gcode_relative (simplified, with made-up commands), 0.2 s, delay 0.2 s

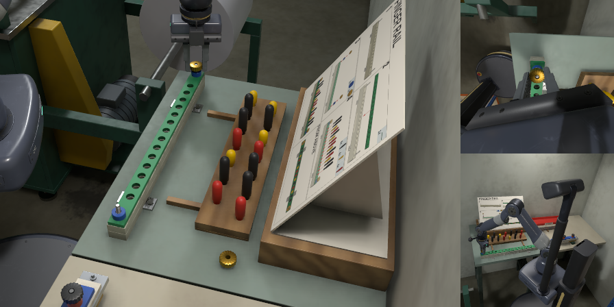R 509 237 69, 0 -1 -100, 100 -8 0, 28. Base. Camera 389 -804 745, 15 72 -67, 99 -16 4

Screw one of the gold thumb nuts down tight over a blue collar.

G91 G1 X-0.4 Y0.0 Z-0.1 A0.2 B0.0 C-23.0 S15.3
